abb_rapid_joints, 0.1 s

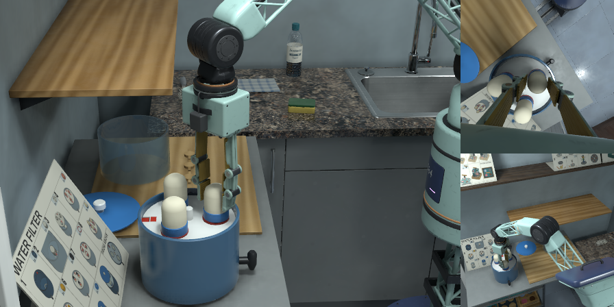R joints -31 44 81 0 56 165, 797 460 209, 0 0 -100, -72 70 0, 60. Torso joints 216. Camera 837 1749 946, -5 -89 -45, -100 5 0
MoveAbsJ [-31.0,43.5,80.8,0.1,55.7,165.2], vmax, fine, tool0;
g_MoveTo 59.6;
Set_torso [216.2];

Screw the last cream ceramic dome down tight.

MoveAbsJ [-31.0,43.5,80.8,0.1,55.7,164.8], vmax, fine, tool0;
g_MoveTo 62.9;
